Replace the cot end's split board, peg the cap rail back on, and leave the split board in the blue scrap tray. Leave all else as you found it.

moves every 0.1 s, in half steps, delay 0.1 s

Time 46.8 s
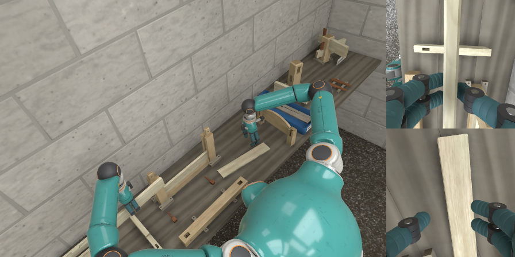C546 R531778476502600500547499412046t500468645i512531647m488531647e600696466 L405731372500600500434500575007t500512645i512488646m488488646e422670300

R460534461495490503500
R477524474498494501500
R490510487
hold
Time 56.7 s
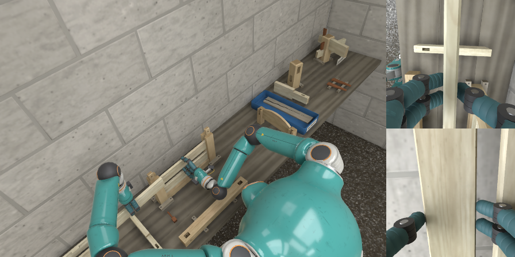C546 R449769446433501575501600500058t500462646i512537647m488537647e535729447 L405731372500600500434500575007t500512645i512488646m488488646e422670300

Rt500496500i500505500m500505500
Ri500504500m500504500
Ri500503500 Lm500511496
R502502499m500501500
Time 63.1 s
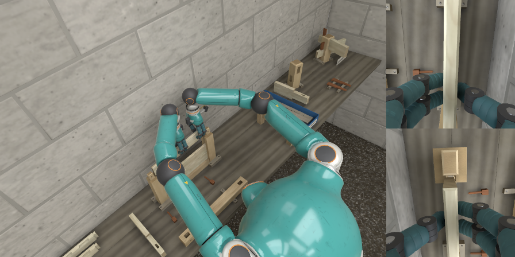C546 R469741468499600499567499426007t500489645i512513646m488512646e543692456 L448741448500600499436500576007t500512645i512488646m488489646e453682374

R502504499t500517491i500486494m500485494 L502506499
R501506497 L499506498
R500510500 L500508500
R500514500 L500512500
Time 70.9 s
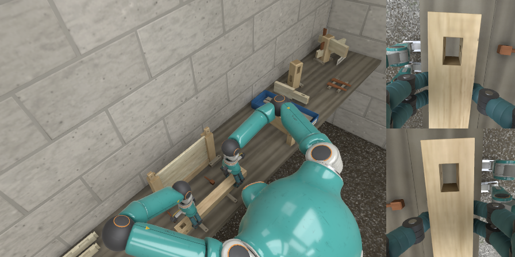C546 R503770422500600500568500426038t500473645i512528646m488528646e565703466 L455769378500600500434500575038t500528645i512473646m488473647e422673322

R467420554 L469420558
R464422564 L465422565
R459426569 L461424572
R458426570 L461428572
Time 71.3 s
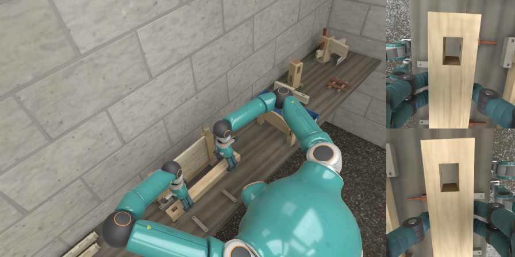C546 R496753435500600499567500426038t500473645i512528646m488528646e565694465 L448752390500600500434500575038t500528645i512473646m488473647e425668325

R456428571 L460430573
R456434571 L458432574
R457442568 L460440573
R461448563 L464450568
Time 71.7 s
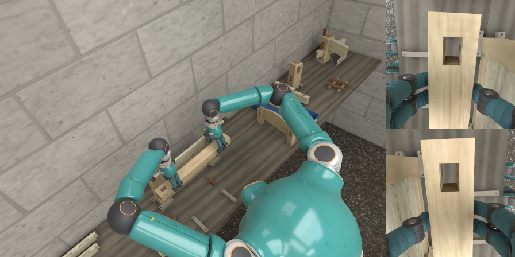C546 R487738450500600499567499426038t500473645i512528646m488528646e559689463 L439737406500600499434501575038t500528645i512473646m488473647e428666335

R469464546 L473466549
R479478527 L483478531
R490492511 L495490515
hold
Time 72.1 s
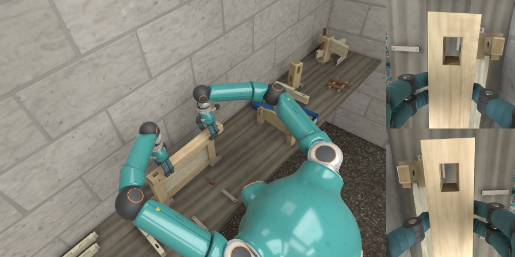C546 R482731459500600499567499426038t500473645i512528646m488528646e555687461 L434730415500600499434501575038t500528645i512473646m488473647e431666341

hold
R496502498 L501502502
hold
R496502498
R492502502 L497502507
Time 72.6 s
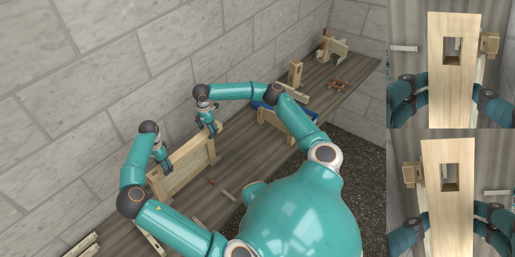C546 R481731459500600499567500426038t500473645i512528646m488528646e555687461 L433730415500600500434500575038t500528645i512473646m488473647e431666341

R486502508e487494494 L489502513
R476502519 L480504526
R466500529 L471504534500500500500
R462504534499500498500 L469504537
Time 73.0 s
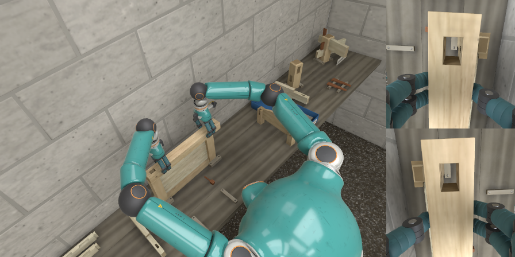C546 R477730464500600499567500426038t500473645i512528646m488528646e551686459 L429730420500600499434501575038t500528645i512473646m488473647e432669345

R462504534 L470506536500500500500
R470510525 L477512528
R482518513 L485518518500500500500
R490522503 L496522509
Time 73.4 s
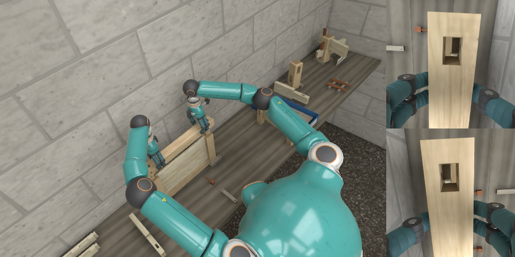C546 R472732469501600499567499426038t500473645i512528646m488528646e544687456 L424732425501600499434502575038t500528645i512473646m488473647e434673352

R495524499 L500524504
R496526498 L502526503
R496530498 L504530502
R496538498 L503538501e497508502
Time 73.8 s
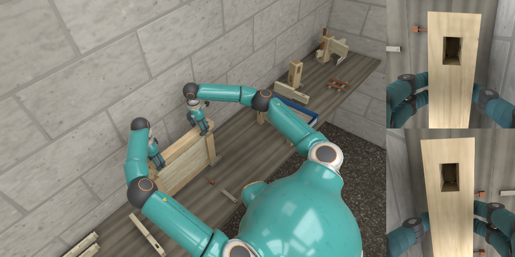C546 R472737470501600499567499426038t500473645i512528646m488528646e544690456 L424736426501600499434501575038t500528645i512473646m488473647e434675352

R495542496 L501542502
R496536498 L502534503
R496526498 L504526502
R496516498 L503516501
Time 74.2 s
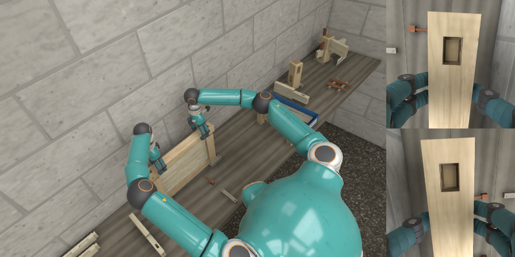C546 R471744470501600499567499426038t500473645i512528646m488528646e544694457 L423743426501600499434501575038t500528645i512473646m488473647e433677352

R496512498 L503512501
hold
hold
R496508498t500513497i500489498m500489498 L502508503t500487496i500511497m500512497
Rt500501500i500499500m500499500 Lt500499500i500501500m500501500
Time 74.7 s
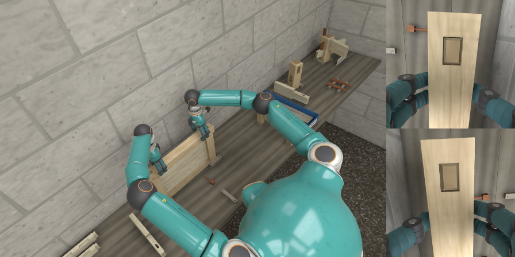C546 R471744470500600499567499426038t500473645i512528646m488528646e544694458 L423744426501600499434501575038t500528645i512473646m488473647e433677352

Rt500499500i500501500m500501500 Lt500501500i500499500m500499500
Rt500498500i500503500m500503500 Lt500502500i500497500m500497500
Rt500497500i500503500m500503500 Lt500503500i500496500m500496500
Rt500492500i500507500m500507500 Lt500508500i500492500m500492500
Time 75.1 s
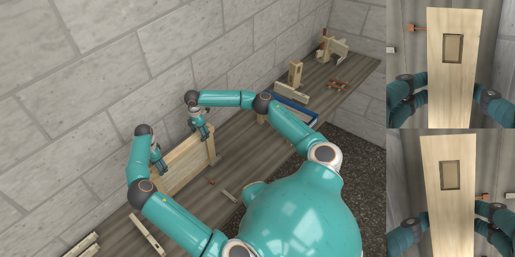C546 R471745469500600499567499426044t500470645i512532646m488531647e544695458 L424745426501600499434501575044t500531645i512469647m488470647e433678353

Rt500492500
Ri500504500
Rm500502500 Li500498500m500498500
hold
R500496500 L499496498
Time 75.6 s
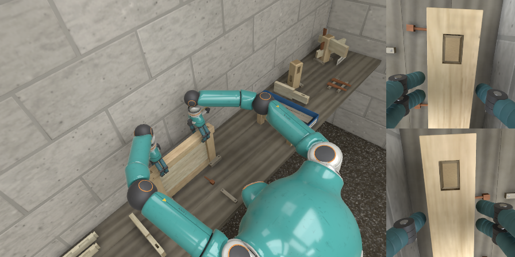C546 R471745469500600499567499426057t500463645i512537646m488537647e544695458 L424745426501600499434501575058t500538645i512463647m488463647e433678353

R500486500 L500486500
R500468500e498476497 L500468500
R502450499 L502450499
R509444492500502500500 L507446491500498500500
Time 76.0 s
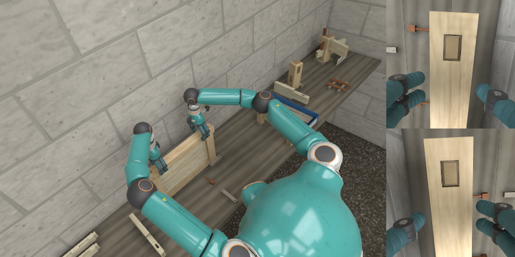C546 R471739469501600499567499426057t500463645i512537646m488537647e544691457 L424738426501600499434501575058t500538645i512463647m488463647e434675352

R521452480500504500500 L517454478500494500500
R540474465501510502500 L532472455502490499500
R556494446499516503500 L545494436503486501500
R564514436499520503500e575500528 L551514425503480501500
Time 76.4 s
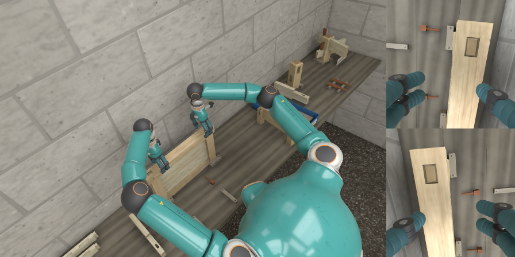C546 R479733462499600500562500422057t500463645i512537646m488537647e553688461 L430732417500600501429500570058t500538645i512463647m488463647e431668342

R559530435500526504500 L546530426504472500500
R542544442501536506500 L534546433505464501500
R525560448501544506500 L522562440507456500500e485494448
R508574455500550507500 L508574451507450500500
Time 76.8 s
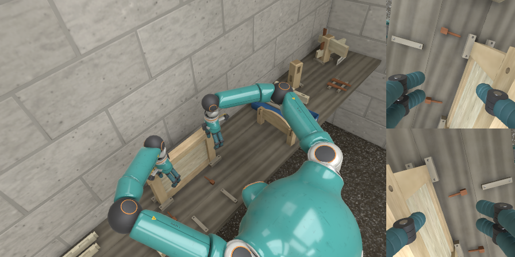C546 R488742450495600502540504409057t500463645i512537646m488537647e564690465 L438742403498600505413496550058t500538645i512463647m488463647e427665328

R492586463501558509500 L496584458510442501500
R483596468502560511500 L490596464510440501500
R480598470503560510500 L488598468510442501500
R481600472503556510500 L487600470510444501500
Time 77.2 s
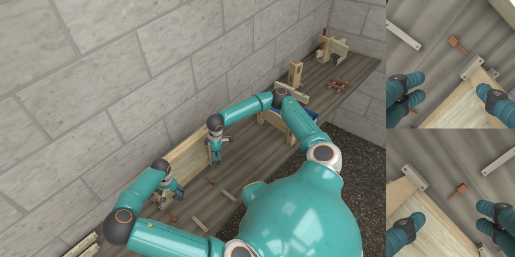C546 R486762442490599508498507400057t500463645i512537646m488537647e562700465 L436761395494599511401493509058t500538645i512463647m488463647e423670324

R483600475501550509500 L487600475508450502500e488532512
R484596481501544509500e476552491 L488596479507456500500e491536520
R487590487501536506500 L488588484505464501500
R489570490503526505500 L488570488505474501500
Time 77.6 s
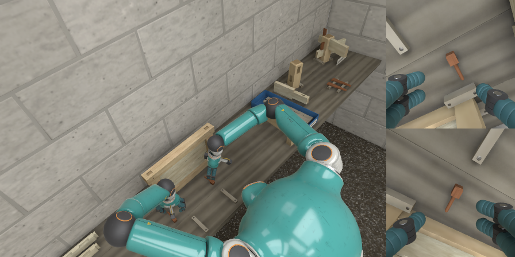C546 R482782438487598513466508406057t500463645i512537646m488537647e556711463 L434782390489598514403493476058t500538645i512463647m488463647e421677327

R496550493502518503500 L492550491503484501500
R496524498 L495524496503492501500
hold
L500502500
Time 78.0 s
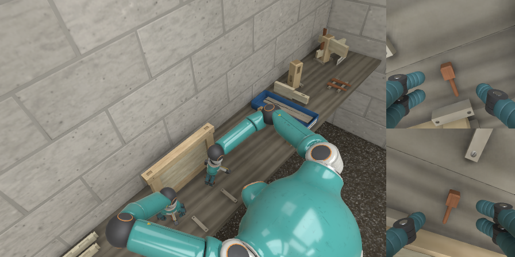C546 R481789437487598515458508410057t500463645i512537646m488537647e554716462 L432789389488598515405493468058t500538645i512463647m488463647e420682328

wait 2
R500506500t500508500i500492500m500492500 L500506500t500492500i500508500m500509500
R500514500t500512500i500488500m500488500 L500514500t500488500i500512500m500512500
R500528500500496500500t500511500i500488500m500488500 L500526500500504500500t500488500i500512500m500512500
R501538502500492500500t500503500i500497500m500497500 L502536499500506500500t500496499i500503499m500503499
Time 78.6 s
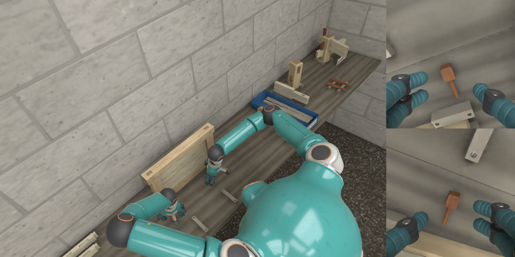C546 R481791437487598515459508409041t500471645i512529647m488529647e554718461 L432791389488598515405493469042t500530645i512471647m488471647e420684329

R502540499500492500500t500511497i500491498m500491498 L502540499500506500500t500488497i500509498m500509498
R500536500500494500500t500503500i500498500m500497500 L500538500500504500500t500497499i500502499m500503499
R500530500t500509498i500492498m500492498 L500530500500504500500t500491498i500507499m500508499e495528503
R500524500t500497502i500501501m500501501 L500522500t500504502i500499501m500498501e495526499
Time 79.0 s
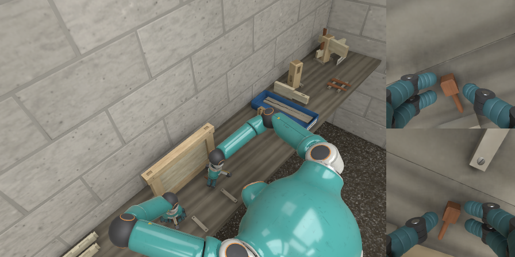C546 R482799437486598514463508407027t500478644i512522646m488522646e554722461 L433799389488598515404493473026t500521644i512477645m488478646e419690331

R500516500 L499514498m500498501e496518498
R500506500 L498506501t500505502
R500506500i500503501
Rt500499500i500504501 Li500497502
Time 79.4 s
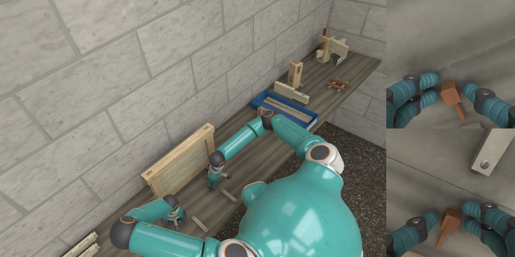C546 R482802437486598514463508407029t500476646i512521646m488523647e554723460 L433801389489598515404493473029t500524646i512479645m488477646e418692330

Li500496502
Ri500505502
Rt500505500i500500502m500495500 Lt500496500i500500502m500504500
R500504500500500500500t500512500i500492502m500488500 Lt500488500i500509502m500512500
Ri500491502
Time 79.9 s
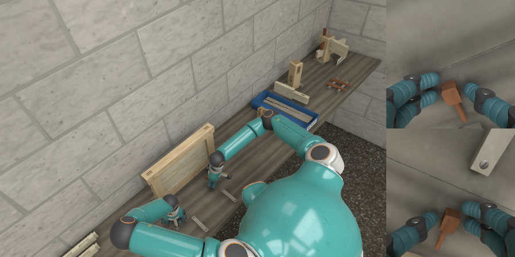C546 R481802437486598513463507407022t500480646i512519646m488519647e554723460 L433801389489598515404493473023t500520646i512481646m488481647e418692330

Rt500504499i500498500m500496499 Lt500498499i500501500m500502499
Rt500507497i500494498m500494497 Lt500495497i500503498m500504498
Rt500512494i500493497m500490495 L496506498t500490496i500505498m500508497
Lt500487495i500508498m500510497
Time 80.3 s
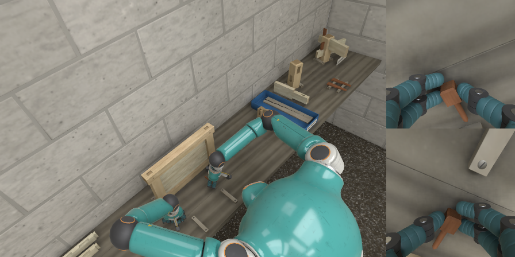C546 R481802437486598513463507407010t500486645i512511645m488515646e554723460 L433801389489598515404493473012t500514644i512486645m488485646e418693330

R501498502i500496499m500488496 L499500498t500490496i500506499
R501492502t500509497i500497499m500488496 L499494498i500505499m500511496
R501476502t500506498i500499500m500489497 L500476500m500512496
R501454502t500502499i500503501m500492497 L501452502t500496499i500499501m500510497
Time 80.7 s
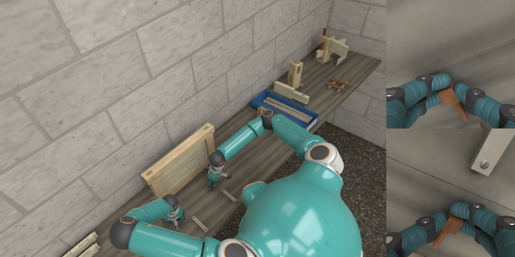C546 R482800437486598514463508407007t500488644i512507644m488516647e555722461 L432799389488598515404493473007t500512644i512493643m488484647e418691329

R505428504t500501500i500504502m500492498 L502426503t500499500i500495502m500507498
R510410508e515440514 L500406504e508438474
R518404519t500503499m500493498 L501396509500498500500i500497501
R528406527t500505499 L501394513t500495499i500499500m500507498
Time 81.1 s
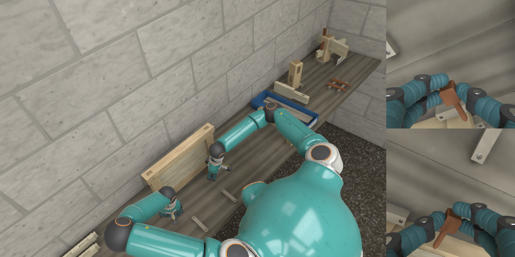C546 R484782440486598514463508407010t500485645i512511645m488515647e558711464 L433780390488598516404493473010t500514645i512489645m488485647e420679324

R536414537499502498500t500506498i500499500m500493498 L503398517t500496499
R540416544t500505499 L502396522e517450485
R545416548500502500500 L500400523i500501500e518454491
R547418547 L500408523e516462495
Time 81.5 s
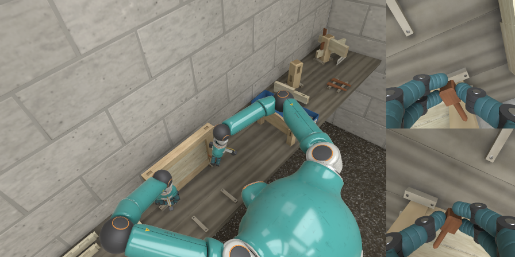C546 R492763449486598514462508408009t500486645i512510645m488515647e570699467 L433758395488598516404492473010t500514645i512489645m488485647e423669320

R541426545t500504498 L496430521e512474500
R530432543 L491448520
R513446534 L490468515
R503466524 L492486510
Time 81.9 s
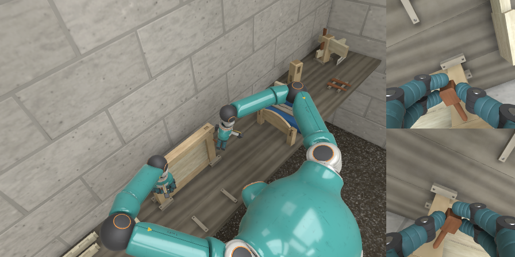C546 R499748457486598514462507408009t500486645i512510645m488515647e580692467 L432746398488598515404493472010t500514645i512490645m488485647e425665320

R496480516 L494494506
R494488510
hold
hold
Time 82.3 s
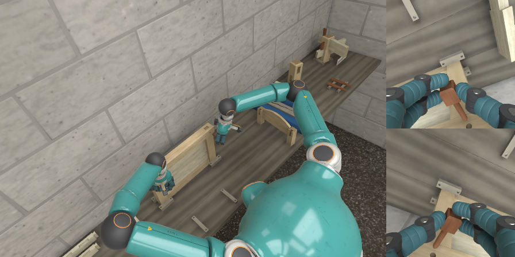C546 R498745460486598514462507408009t500486645i512510645m488515647e579691467 L431745399488598515404492473010t500514645i512490645m488485647e425665320

R499500498
hold
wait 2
R499500503
R499500503500498500500 L498500501
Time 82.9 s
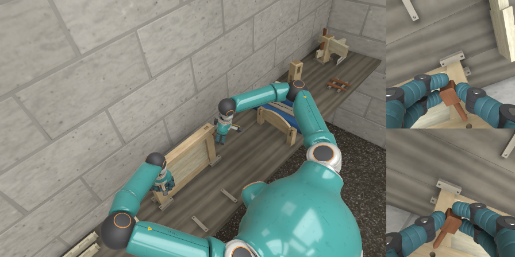C546 R498745460486598514462508408009t500486645i512510645m488515647e579691467 L431745399488598515404492472010t500514645i512490645m488485647e425665320

R498500504501496502500 L495498503500502500500
R495500508501494502500 L493498504501502502500
R492500510 L492500507501502502500
R490500511 L490500511m500508497
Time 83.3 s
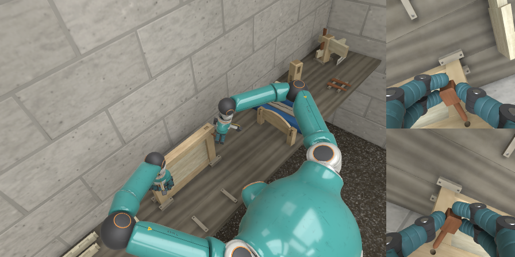C546 R497745461485598514465508407009t500486645i512510645m488515647e579691467 L430745400487598516404492474010t500514645i512490645m488485647e425665321

R489500513 L489500513
R488500514 L489500513
R484500516 L486502515
R483500519 L483500519
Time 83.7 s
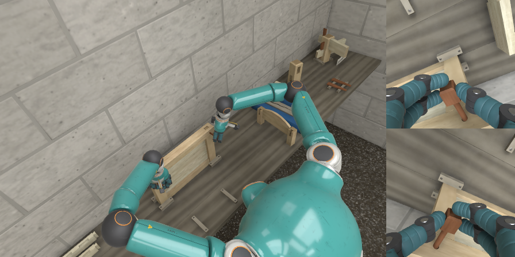C546 R494745464485598514465508407009t500486645i512510645m488515647e577692467 L427745403487598516404492474010t500514645i512490645m488485647e425666323

R482500520 L482500520
R480500521 L483500522
R482500520501498502500 L483500519
R483500519 L483500519
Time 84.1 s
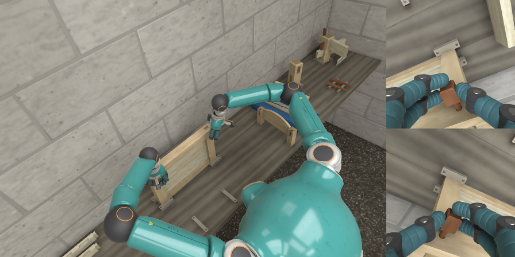C546 R490745469485598514465508406009t500486645i512510645m488515647e573692467 L423745407488598516404492474010t500514645i512490645m488485647e425667326

R488500514 L488500514
R490500511 L492502510
R494500506 L494500506
R497500502 L496500505
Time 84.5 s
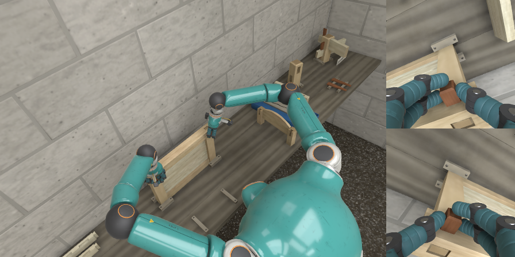C546 R488745471484598514466508406009t500486645i512510645m488515647e572693466 L421744410488598516404492474010t500514645i512490645m488485647e425668328

Rt500505498i500499499m500491496
Rt500506498i500498499m500490496
Rt500507498m500489496 Lt500495498i500501500m500509497
Rt500508497i500497499m500488496 Lt500494498i500502500m500510497
Rt500507497i500498499m500491496 Lt500495498i500502499m500508497
R498500504t500502499i500500499m500497499 Lt500498499i500500499m500503499
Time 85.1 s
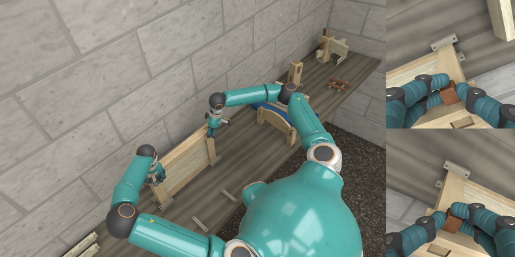C546 R488745471484598514466508406007t500487645i512507644m488515647e572693466 L421744410487598516404492474009t500514645i512491645m488485647e425668329

R496500505t500499500i500502501m500501500 L497500502t500501500i500498500m500499500
Rt500497500i500504501m500501500e496492498 Lt500503500i500496501m500498500
Rt500495501i500505501m500502500 L498502504t500504500i500495501m500497500
Rt500494500i500506500m500503499 Lt500505500i500494500m500496499
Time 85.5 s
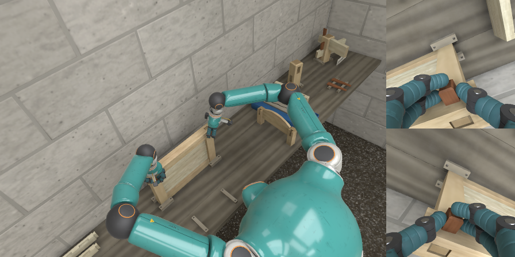C546 R488745471484598514466508406011t500486644i512510645m488518647e571692466 L421744410487598516404492474013t500515645i512488645m488482647e425668329

Rt500488501i500511501m500508499 Lt500511501i500490501m500492500
Rt500486501i500511501m500506499 Lt500513501i500490501m500495500
Rt500484502i500509502m500504500 L496502500t500513501
R500496504t500485502 L497498499t500512501i500496501m500499500
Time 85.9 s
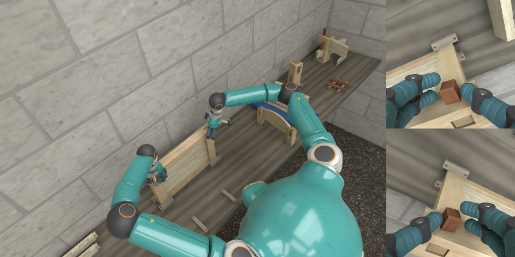C546 R488745470484598514466508406025t500480644i512521646m488524646e571692466 L421744410487598516404492474028t500522644i512478646m488477647e425668329

R505490501500502500500t500486502 L501490495t500510501
R513476495500504500500t500488502 L509476488t500508501
R521466488502506499500i500501500 L516466476t500505501i500499500
R533460481505518497500t500498501 L526460459t500497500
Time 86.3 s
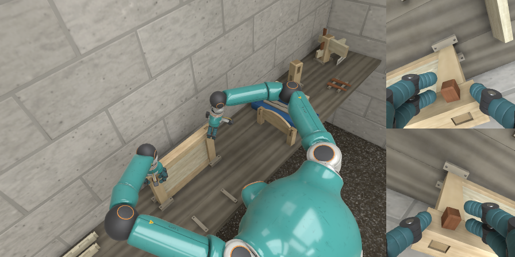C546 R490741469485598515463508408040t500467646i512523647m488524646e574690466 L423740407487598516404492474038t500532646i512477646m488476647e425666325

R542456480510532494500t500506500 L533456446t500494500
R550454482515546494500t500508499 L534458440t500494500
R555456483516554492500t500507499 L531464442t500496500
R557458487515558491500 L522476459
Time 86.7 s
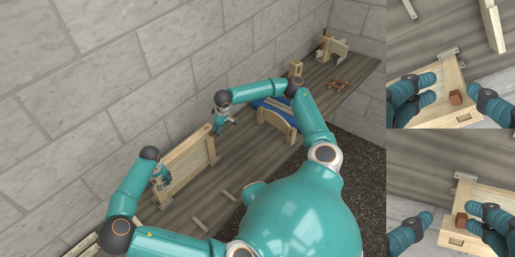C546 R501731465495596528437519425034t500473646i512524647m488524646e576683465 L430731395487598516404492474033t500526646i512476646m488476647e426661313

R557458489515560491500e501452486 L513486476e505488476
R552462490515554494500e502440480 L506494490
R545462489515546494500e503438477
R531476493509534495500e500458484
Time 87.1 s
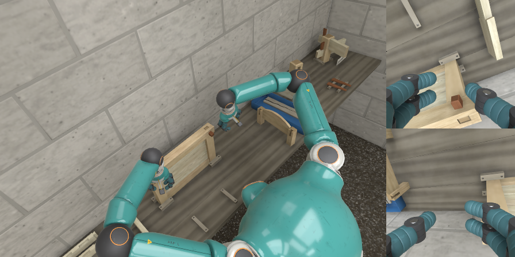C546 R513722463513592537414529457032t500475645i512524647m488524646e577671461 L432729392487598516404492474032t500525646i512476646m488476647e427659310

R519484496505522497500e498474489
Re500488496
hold
R500500500
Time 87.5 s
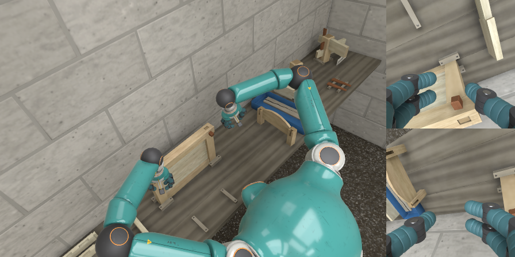C546 R515720463518591538411531467032t500475645i512524647m488524646e577668460 L432729392487598516404492474032t500525646i512476646m488476647e427660310

hold
hold
hold
hold
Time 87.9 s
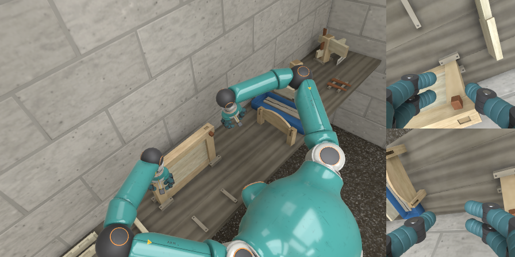C546 R515720463518591538411531466032t500475645i512524647m488524646e577668460 L432729392487598516404492474032t500525646i512476646m488476647e427660310

hold
hold
hold
hold
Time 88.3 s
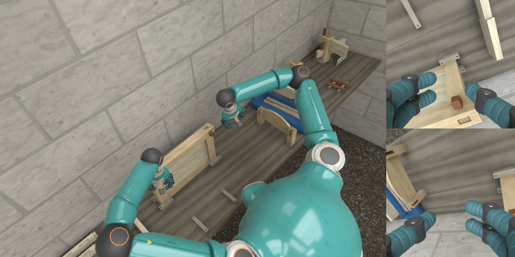C546 R515720463518591538411531466032t500475645i512524647m488524646e577668460 L432729392487598516404492474032t500525646i512476646m488476647e427660310

hold
hold
hold
hold
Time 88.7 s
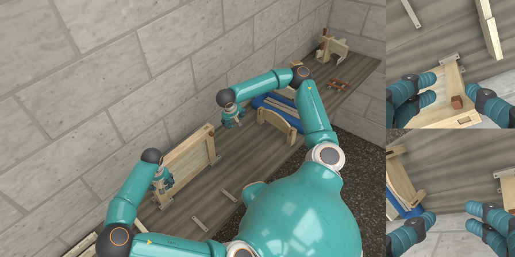C546 R515720463518591538411531466032t500475645i512524647m488524646e577668460 L432729392487598516404492474032t500525646i512476646m488476647e427660310

done
